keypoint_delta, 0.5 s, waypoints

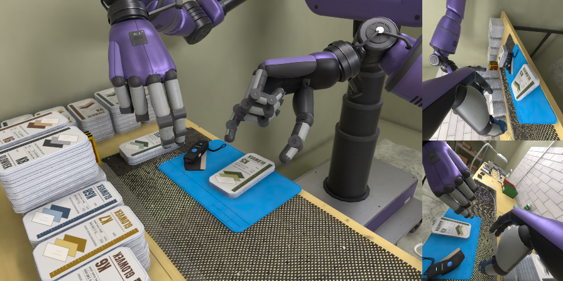R -129 356 682, 3 100 1, 33 0 -94, 107, tips 27 15 218, 41 148 219, 11 149 219, -17 70 116, -37 68 105. L 84 385 625, -46 63 -63, 86 14 -50, 73, tips 27 -14 218, 27 -150 220, 11 -76 130, -18 -70 116, -37 -68 104. Camera 1288, -3 51 86, 100 6 0

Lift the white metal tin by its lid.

R508508491460501482543498518t500500500i500499500m500500500r500501500l500500500 L500555561438456490476477526t500500500i500500500m500500500r500500500l500500500
